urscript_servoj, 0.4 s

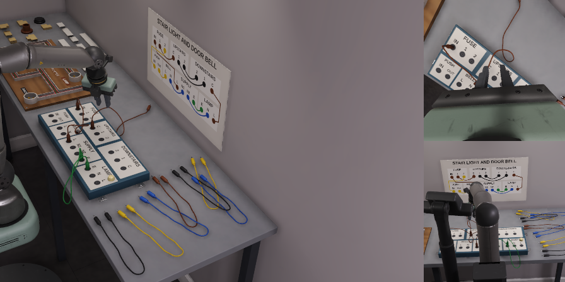R joints -8 -2 1 109 11 59 -38, 464 104 142, 21 20 -96, 68 -74 0, 26. Torso joints 345. Base. Camera -154 -1389 1168, 49 64 -59, 83 -55 9
servoj([-0.1401, -0.0280, 0.0188, 1.8974, 0.1879, 1.0362, -0.6616])
rq_move(196)
set_torso([0.345])
set_base([0.000, 0.000, 0.0000])

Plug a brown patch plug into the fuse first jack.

servoj([-0.2041, 0.1805, 0.0541, 1.5925, -0.0080, 1.3084, 0.0452])
